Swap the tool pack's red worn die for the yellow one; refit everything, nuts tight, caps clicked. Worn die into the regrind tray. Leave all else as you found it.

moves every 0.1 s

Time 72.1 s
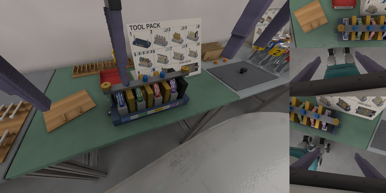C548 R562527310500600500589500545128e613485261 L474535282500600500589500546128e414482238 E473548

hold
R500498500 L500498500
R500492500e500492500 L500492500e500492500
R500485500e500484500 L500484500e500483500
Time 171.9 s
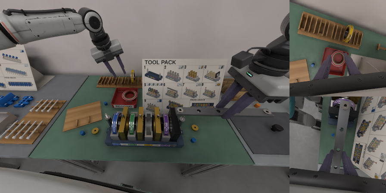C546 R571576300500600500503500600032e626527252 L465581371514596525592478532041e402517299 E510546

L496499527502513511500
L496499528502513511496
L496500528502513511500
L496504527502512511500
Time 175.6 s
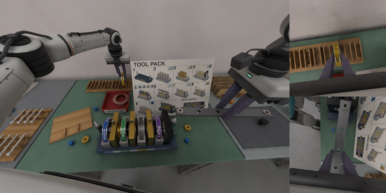C546 R571577300500600500503500600032e626527251 L462599393499597526600499505024e426529310 E510546

hold
L500499500
L500493500
L500486500
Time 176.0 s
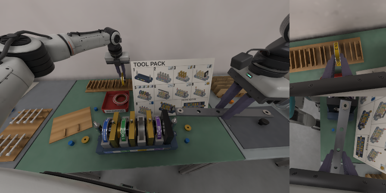C546 R571577300500600500503500600032e626527251 L462599392499597525600500505018e426528310 E510546

L500476500
L501470500
L500471500e502486498
L500477500e502489499
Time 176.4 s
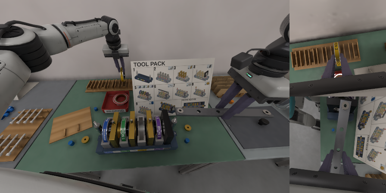C546 R571576300500600500503500600032e626527251 L462589393499597525600499505018e427524309 E510546

L500487499e500493499
Le499498500
hold
hold
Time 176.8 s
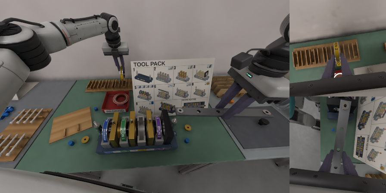C546 R571576300500600500503500600032e626527251 L462587393499597525600500505018e427523309 E510546

B499500501
B496500510
L499496499 B490500525
L497496499 B487500533
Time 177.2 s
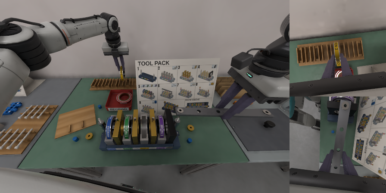C547 R571577300500600500503500600032e625527251 L462587392499597525600500505018e427523309 E510546

B488500529
L501496499501500500500 B494500514
hold
hold
